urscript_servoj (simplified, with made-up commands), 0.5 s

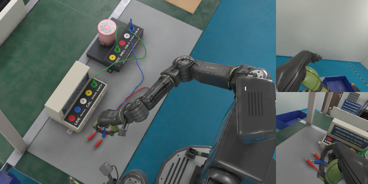R joints 60 9 -72 94 26 -76 82, 510 108 70, 3 33 -94, 100 1 4, 0, tips 17 36 106, 23 57 107, 6 45 63, -10 43 56, -22 42 51. L joints -8 109 41 122 55 -95 141, 453 445 464, 86 5 -51, 1 -100 -8, 96, tips 15 12 123, 21 -106 124, 4 -106 125, -13 -107 122, -28 -104 102. Torso joints 350. Base. Camera 216 529 1546, 15 -40 -90, -90 -42 3
right: servoj([1.0421, 0.1562, -1.2628, 1.6386, 0.4499, -1.3316, 1.4392])
right: rq_move(254)
right: set_thumb([0.017, 0.036, 0.106])
right: set_index([0.023, 0.057, 0.107])
right: set_middle([0.006, 0.045, 0.063])
right: set_ring([-0.010, 0.043, 0.056])
right: set_little([-0.022, 0.042, 0.051])
left: servoj([-0.1419, 1.8938, 0.7242, 2.1361, 0.9567, -1.6504, 2.4661])
left: rq_move(0)
left: set_thumb([0.015, 0.012, 0.123])
left: set_index([0.021, -0.106, 0.124])
left: set_middle([0.004, -0.106, 0.125])
left: set_ring([-0.013, -0.107, 0.122])
left: set_little([-0.028, -0.104, 0.102])
set_torso([0.350])
set_base([0.000, 0.000, 0.0000])

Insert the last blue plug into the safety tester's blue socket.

right: servoj([1.1797, 0.1293, -1.3548, 1.5488, 0.4693, -1.3086, 1.1823])
right: rq_move(255)
right: set_thumb([0.020, 0.048, 0.099])
right: set_index([0.021, 0.046, 0.101])
right: set_ring([-0.011, 0.043, 0.056])
set_base([0.000, 0.000, -0.0003])
